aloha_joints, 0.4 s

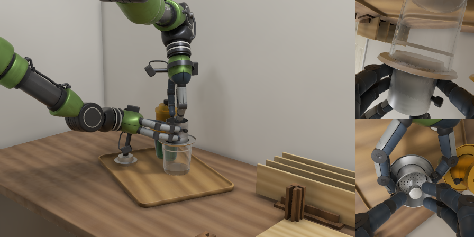R joints -23 40 37 -16 -106 -29, 601 -22 164, 7 9 -99, 61 78 11, 20, tips 0 -19 145, 12 17 147, -12 18 146. L joints -18 10 42 15 25 -102, 599 -14 115, 60 -78 -19, 77 63 -15, 53, tips 0 34 146, 12 -34 146, -12 -37 147. Torso joints 812. Base. Camera -383 -857 532, 73 62 -28, 65 -76 1
[-0.311, 0.168, 0.735, 0.254, 0.437, -1.783, 0.42, 0.000, 0.034, 0.146, 0.012, -0.034, 0.146, -0.012, -0.037, 0.147, -0.405, 0.691, 0.653, -0.281, -1.855, -0.507, 0.16, 0.000, -0.019, 0.145, 0.012, 0.017, 0.147, -0.012, 0.018, 0.146, 0.812, 0.000, 0.000, 0.000]

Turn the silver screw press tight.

[-0.310, 0.170, 0.731, 0.253, 0.437, -1.781, 0.30, 0.000, 0.023, 0.143, 0.012, -0.023, 0.145, -0.012, -0.025, 0.145, -0.450, 0.532, 0.930, -0.596, -1.536, -1.412, 0.16, 0.000, -0.019, 0.145, 0.012, 0.017, 0.146, -0.012, 0.017, 0.146, 0.812, 0.000, 0.000, 0.000]
